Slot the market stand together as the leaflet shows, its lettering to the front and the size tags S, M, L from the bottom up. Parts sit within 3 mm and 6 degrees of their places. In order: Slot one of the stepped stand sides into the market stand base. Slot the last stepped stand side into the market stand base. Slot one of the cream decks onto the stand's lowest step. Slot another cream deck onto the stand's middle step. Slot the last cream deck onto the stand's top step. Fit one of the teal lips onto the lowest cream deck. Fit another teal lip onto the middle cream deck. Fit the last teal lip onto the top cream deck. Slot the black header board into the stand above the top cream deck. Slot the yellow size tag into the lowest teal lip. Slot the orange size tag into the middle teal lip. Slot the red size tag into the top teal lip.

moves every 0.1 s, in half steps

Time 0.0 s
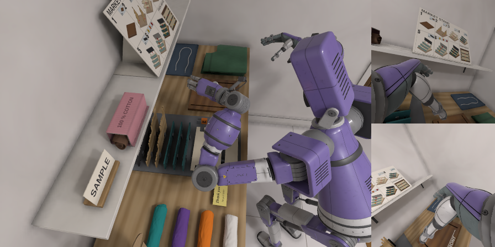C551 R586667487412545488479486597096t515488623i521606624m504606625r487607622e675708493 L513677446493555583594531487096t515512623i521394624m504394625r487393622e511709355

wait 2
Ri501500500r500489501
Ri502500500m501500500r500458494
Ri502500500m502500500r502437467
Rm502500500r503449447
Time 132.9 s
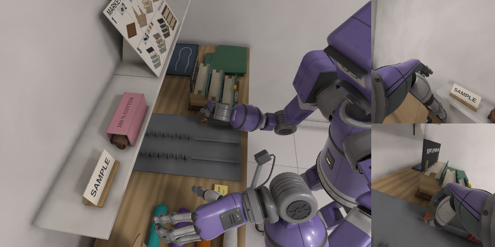C551 R514739455464592513516492598034t515522624i523571625m507571626r490540566e600719424 L493628297427555540563531571096t515512623i521394624m504394625r487393622e565675264

hold
R500500500500500500500
hold
hold
hold
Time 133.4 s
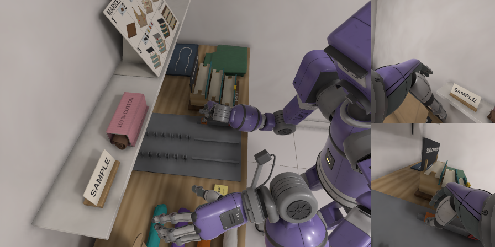C551 R514740455464592514517492598034t515522624i523571625m507571626r490540566e600719424 L493628297427555540563531571096t515512623i521394624m504394625r487393622e565675264

R502516499t500505500i500495500m499494500
R502532499502500499500
R502534499t500505500i500495500m500494500
R500526500t500504500i500495500m500494500
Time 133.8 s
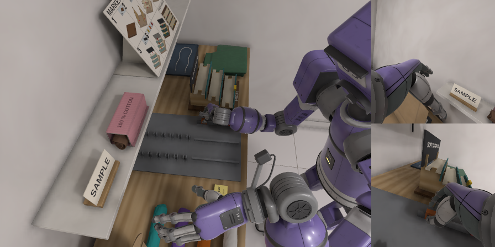C551 R514745455465592514517491598024t515527624i523566626m506566626r490540566e601720423 L493628297427555540563531571096t515512623i521394624m504394625r487393622e565675264

R500516500t500504500i500495500m500494500
R500508500t500504500i500494500m500494500
Rt500504500i500494500m500494500
R500502500t500504500i500494500m500499500
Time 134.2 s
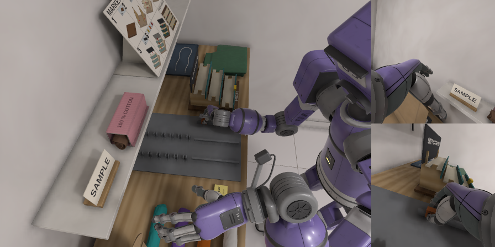C551 R515747455465592515517491598013t515531624i524560626m506559626r490540566e602720422 L493628298427555540563531571096t515512623i521394624m504394625r487393622e565675264

Rt500504500i500494500m500500499
Rt499504500i500499499
Rt500505498i499496498m500494498
Rt501511496i498492497m500491497r500500497
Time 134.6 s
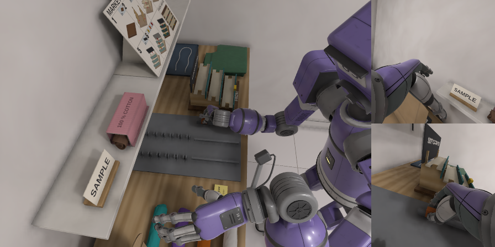C551 R514747455465592515517491598010t515534625i524559626m506559625r490540566e602720422 L493628297427555540563531571096t515512623i521394624m504394625r487393622e565675264

Rt502516494i498489496m499489496
R502496499r500500497
R501480497r500500497
R502464499500498500500r500500497
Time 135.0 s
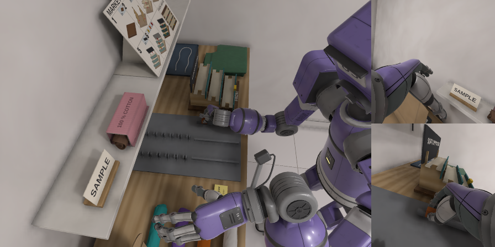C551 R515746455465592515517491598008t515534624i524557625m506558626r490540562e602720423 L493628298427555540563531571096t515512623i521394624m504394625r487393622e565675264

R502460503500492500500r500500497
R505464508502484499500
R510466515501474497500m500492496r500501497e527492542
R515462519499466498500e538488554
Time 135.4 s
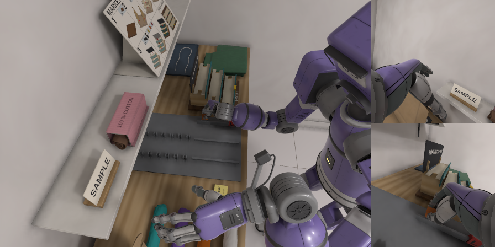C551 R516738456464593511506491599008t515534624i524557625m506557625r490541559e604719427 L493628297427555540563531571096t515512623i521394624m504394625r487393622e565675264

R517458522499464498500
R518458524499462498500r500501498
R520456527501462497500
R521458529502462499500
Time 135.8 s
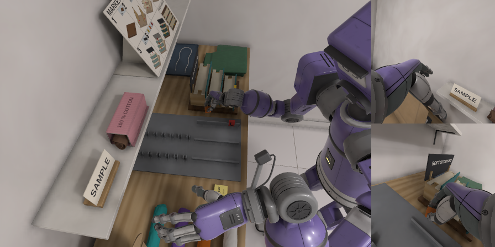C551 R520729461464593501479491597008t515534624i524557625m506557625r490542556e613715439 L493628297427555540563531571096t515512623i521394624m504394625r487393622e565675264

R521458532500462500500
R521458536499460498500
R523460540499462498500
R524462544501462497500
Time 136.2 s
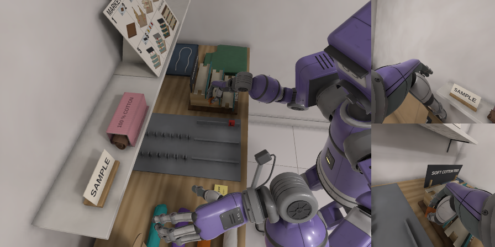C551 R524721467466594491453491588008t515534624i524557625m506557625r490542556e622708450 L493628298427555540563531571096t515512623i521394624m504394625r487393622e565675264

R527464549501460497500
R529468555499460498500
R530478564499462498500
R530486569499462498500
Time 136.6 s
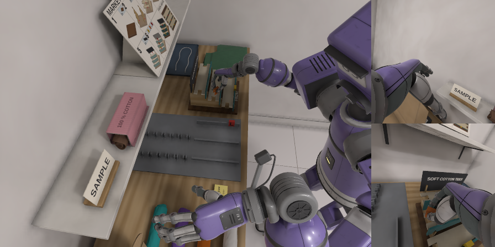C551 R530714479472594482430492571008t515534624i524557625m506557625r490542556e631698460 L493628297427555540563531571096t515512623i521394624m504394625r487393622e565675264

R530498571499462498500
R526508574499462498500
R524518570501462497500
R523524569502462499500
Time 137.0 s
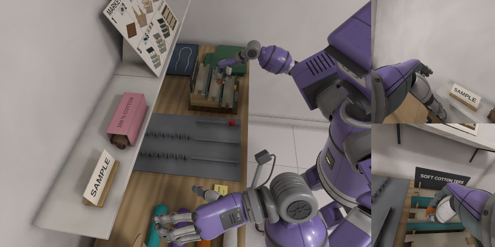C551 R536715493479594475413494549008t515534624i524557625m506557625r490542556e634690466 L493628298427555540563531571096t515512623i521394624m504394625r487393622e565675264

R520526563502464499500
R515526552502468499500
R512522540501472497500t502517494m499493497r499501500
R506516524499480498500
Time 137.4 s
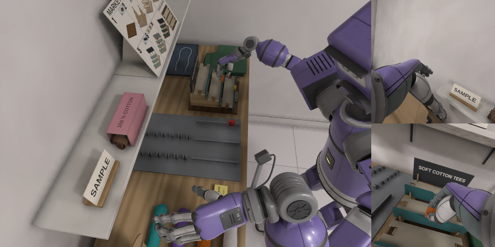C551 R540720505486595471404494527008t515534624i524557625m506557625r490542556e629686471 L493628298427555540563531571096t515512623i521394624m504394625r487393622e565675264

R503508512
hold
R502500499502500499500
hold
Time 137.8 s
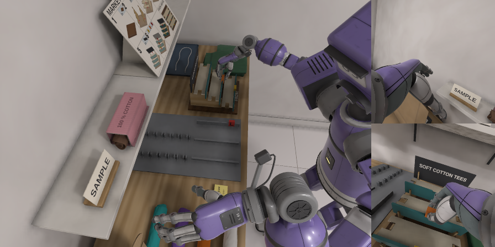C551 R541721506488595470403495523008t515534624i524557625m506557625r489543556e627685472 L493628297427555540563531571096t515512623i521394624m504394625r487393622e565675264

R500500500
hold
hold
R498504501508496497500
R497508499516492495500
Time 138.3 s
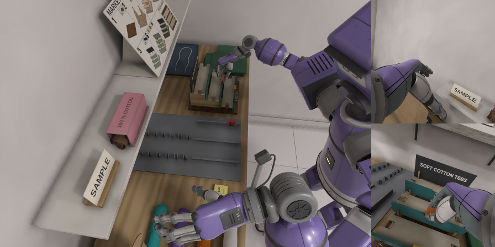C551 R541722507490596474402495521008t515534624i524557625m506557625r489543556e627685472 L493628298427555540563531571096t515512623i521394624m504394625r487393622e565675264

R499512498512494497500
R500514500
R498512501
R494506502
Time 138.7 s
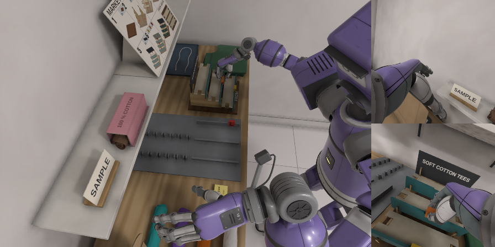C551 R540724507491597477402495519008t515534624i524557625m506557625r489543556e628685472 L493628298427555540563531571096t515512623i521394624m504394625r487393622e565675264

R496508501
R497512499
R502514499
R502512499
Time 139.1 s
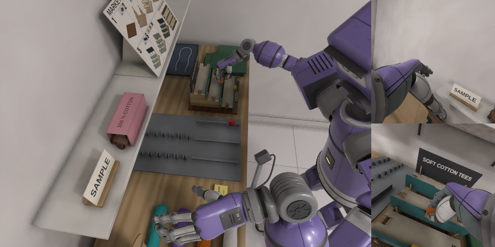C551 R540727507491597477402496519008t515534624i524557625m506557625r489543556e627686471 L493628298427555540563531571096t515512623i521394624m504394625r487393622e565675264

R501508497
R499504496
R499504498489500502500
R502508503481500503500
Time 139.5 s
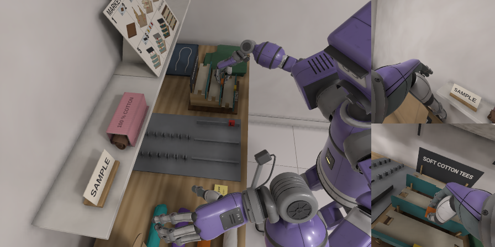C551 R540728506490596472402496520008t515534624i524557625m506557625r489543556e627686471 L493628297427555540563531571096t515512623i521394624m504394625r487393622e565675264

R501506504483500504500
R501504504
hold
hold
hold
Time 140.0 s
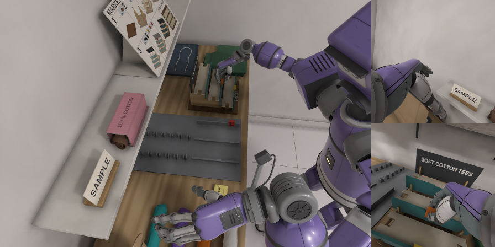C551 R540728506489594467402495520008t515534624i524557625m506557625r489543556e624686471 L493628297427555540563531571096t515512623i521394624m504394625r487393622e565675264

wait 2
R500500500t500509498i499496499m500497499
R500498500t500499500i500499500m500499500
Ri500501500m500501500
Rt500499500i500501500m500502500
Rt500499500i500503500m500503500
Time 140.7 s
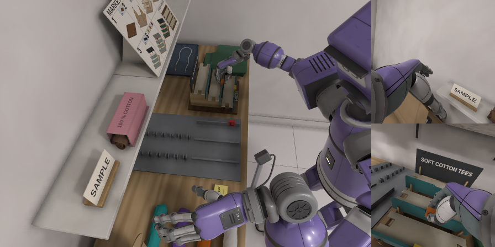C551 R540728507489594467402495520012t515532624i524558626m506559626r489543556e624686471 L493628298427555540563531571096t515512623i521394624m504394625r487393622e565675264

R500496500t500498500i500503500m500503500
R500482500t500492500i500509500m500509500r500499504
R499466498t500491500i500511500m500511500r500499505
R494458487500508500500r501499505
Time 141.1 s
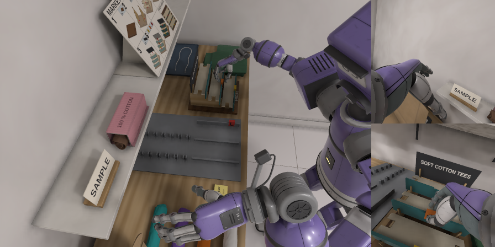C551 R540725506489594467402495520026t515526624i524567626m506567626r489542559e625685472 L493628298427555540563531571096t515512623i521394624m504394625r487393622e565675264

R488460474500518500500r501499505
R480462458500530500500r500499505
R473458448500536500500r500499504
R472462442498538501500m500500499
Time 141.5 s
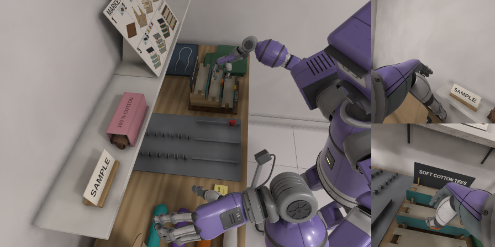C551 R536716499484594471407496538034t515522624i524571626m506571626r490541565e631686470 L493628298427555540563531571096t515512623i521394624m504394625r487393622e565675264

R471468440499540503500
R471480438499540503500
R471484438499540503500
R476494437498538501500
